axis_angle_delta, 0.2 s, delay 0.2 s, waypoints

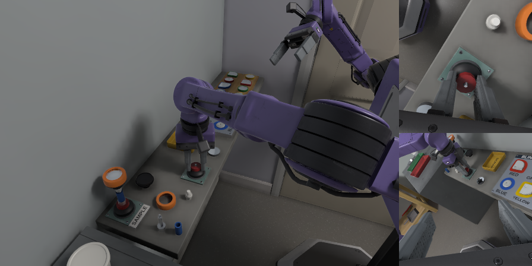R 354 -287 235, 47 73 -49, 61 -67 -43, 94. L 567 27 36, 1 0 -100, 97 26 1, 28. Base. Camera 436 521 518, 19 -78 -59, -97 -23 -1

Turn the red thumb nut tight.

right position: 0.0 0.0 0.0
left position: -0.1 0.0 0.1; rotation: 0.00 0.01 -1.00 39.5; gripper: 2.2
base: 0.0 0.0 0.0
